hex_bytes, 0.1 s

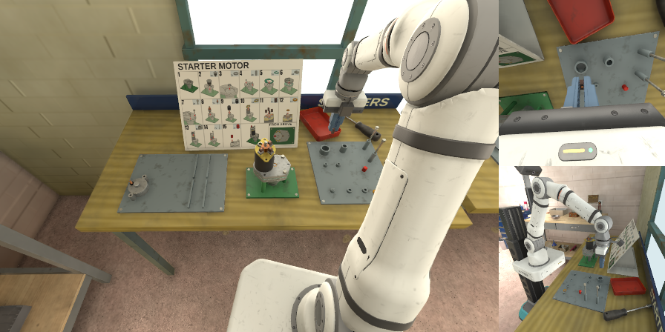R 274 486 542, 1 100 0, 100 -1 -4, 7. Camera 605, 0 79 62, 100 0 0

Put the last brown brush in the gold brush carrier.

79370F76A80880675FFFF
